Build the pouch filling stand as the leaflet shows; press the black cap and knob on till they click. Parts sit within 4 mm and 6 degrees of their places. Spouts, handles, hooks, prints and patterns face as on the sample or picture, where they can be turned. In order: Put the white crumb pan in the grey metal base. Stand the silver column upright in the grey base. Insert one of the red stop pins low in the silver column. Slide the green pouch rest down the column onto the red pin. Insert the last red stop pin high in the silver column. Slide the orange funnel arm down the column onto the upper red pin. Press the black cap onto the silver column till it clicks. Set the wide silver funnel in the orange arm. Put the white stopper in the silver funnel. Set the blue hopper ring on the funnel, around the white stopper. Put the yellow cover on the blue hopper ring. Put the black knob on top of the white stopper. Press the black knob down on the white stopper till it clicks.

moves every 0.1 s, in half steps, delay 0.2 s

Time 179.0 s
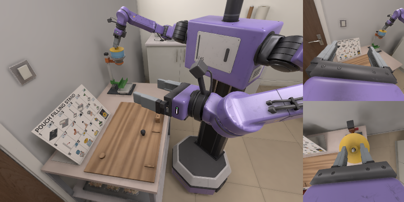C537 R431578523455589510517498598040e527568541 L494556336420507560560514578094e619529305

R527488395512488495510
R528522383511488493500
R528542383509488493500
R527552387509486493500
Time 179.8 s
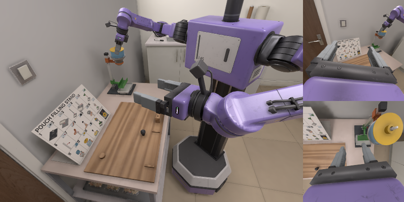C537 R441584486460590515503485599050e515561538 L495556336420507560560514578094e619529305

R529570397504486496500
R530572399502486496500
R530574399502486496500
R532578401500486496500
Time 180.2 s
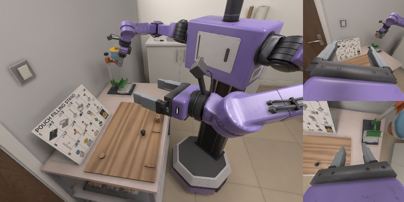C537 R445595469461591515495482598050e508559535 L495556336420507560560514579094e619529305

R532578401498486496500
R534580403498486496500
R534580403496486498500
R536582405496486498500
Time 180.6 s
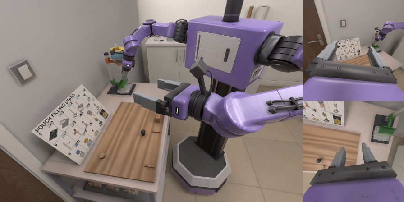C537 R451611449462592512485482597050e492554524 L495556336420507560560514579094e619529305

R536582405494486499500e437498419
R536582405494486499500e440508413
R538582406494486499500e448520410 Le500500500
R538582406492486499500
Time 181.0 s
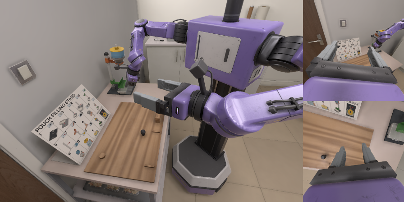C537 R458626432462592507477484596050e480553509 L495556336420507560560514579094e619529305

R540582406490486499500
R542584406488486499500
R542582406488484499500
R542582408486484499500
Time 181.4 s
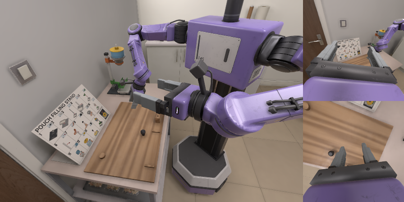C537 R465641415462593499469488594050e472558492 L495556336420507560560514579094e619529305

R543578410486486501500
R539568420486488501500
R532554433488490501500
R524538450490492501500
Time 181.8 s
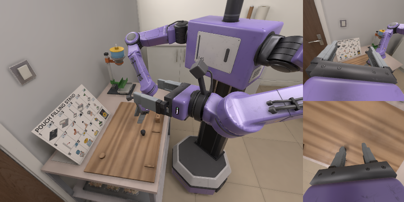C537 R472654401463592490462494592050e471564480 L495556336420507560560514579094e619529305

R515526465492494501500
R508514481
hold
R500500498498500500500
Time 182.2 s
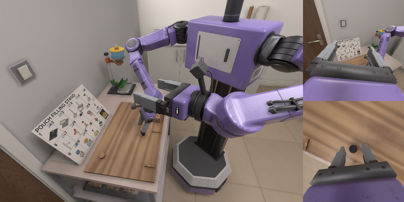C537 R477661392463591484457499590050e471571471 L495556336420507560560514578094e619529305

hold
hold
hold
hold
R500520502
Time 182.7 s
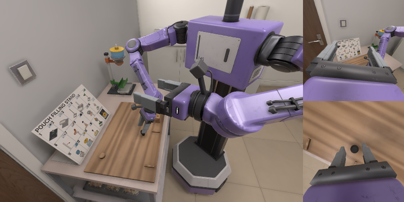C537 R477662392463591482457500590050e471571470 L495556336420507560560514578094e619529305

R500542502
R500554502
R500548500
R500530500
hold
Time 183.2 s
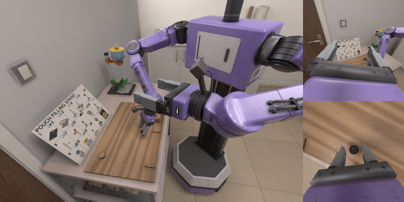C537 R477667392463591483457500590050e472574469 L495556336420507560560514578094e619529305

hold
R500500500500500498460
R500500500500500498460
R500500500500500500460
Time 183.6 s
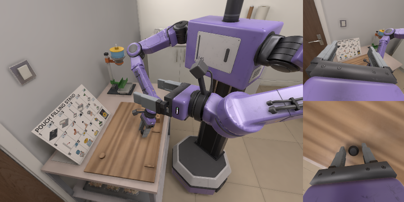C537 R477671392463591482457500590050e473576468 L495556336420507560560514578094e619529305

R500500500500500500490
R500500500500500500490
R500500500500500500490
hold
